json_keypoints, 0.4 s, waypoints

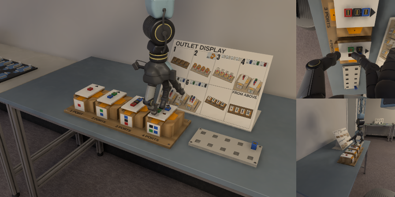R 531 -249 115, 5 1 -100, 99 14 5, 31, tips 0 -27 175, 30 125 157, 0 28 181, -30 122 159. Camera -119 -792 577, 66 60 -46, 68 -74 1
{"arm": {"points": [524.8, -250.4, 234.7, 505.7, -253.0, 113.5, 556.4, -245.8, 116.3], "thumb": [0.0, -27.0, 175.4], "index": [30.3, 124.7, 157.1], "middle": [0.0, 27.5, 180.6], "ring": [-30.3, 122.2, 159.3]}}

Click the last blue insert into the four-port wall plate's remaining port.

{"arm": {"points": [553.8, -309.6, 236.2, 537.8, -301.3, 115.1, 581.5, -323.8, 117.7], "thumb": [0.0, -27.1, 175.3], "index": [30.3, 124.2, 157.5], "middle": [0.0, 25.9, 179.1], "ring": [-30.3, 125.4, 156.1]}}
